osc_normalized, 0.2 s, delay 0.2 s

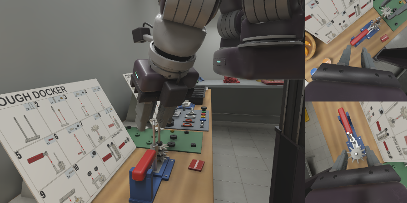R 327 115 156, 17 50 -85, 95 -31 0, 54. L 311 346 214, 30 -44 -84, -83 -55 -1, 33. Base. Camera 246 719 326, 16 -97 -19, -99 -16 -2

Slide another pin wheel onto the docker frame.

[0.003, -0.001, -0.149, 0.000, 0.000, 0.000, 0.11, 0.002, 0.001, -0.001, 0.000, 0.000, 0.000, 0.29, 0.000, 0.000, 0.000]
